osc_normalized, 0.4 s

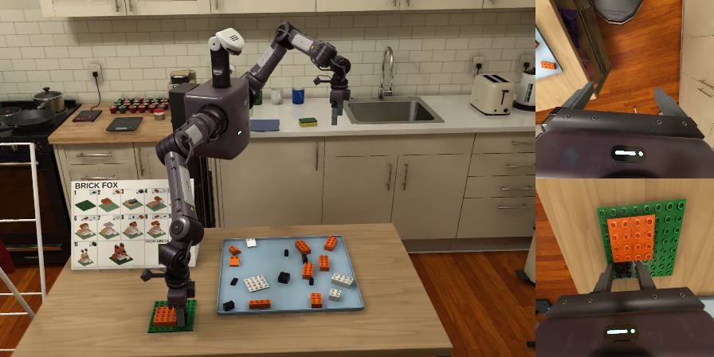R 232 -782 28, 0 0 -100, -35 93 0, 40. L 498 118 355, 0 0 -100, 0 100 0, 110. Base. Camera 812 -1708 993, -29 85 -44, 95 31 -2

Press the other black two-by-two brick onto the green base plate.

[0.037, 0.040, 0.209, 0.001, 0.002, -0.028, 0.27, 0.000, 0.000, 0.000, 0.000, 0.000, 0.000, -1.00, 0.000, 0.000, 0.000]
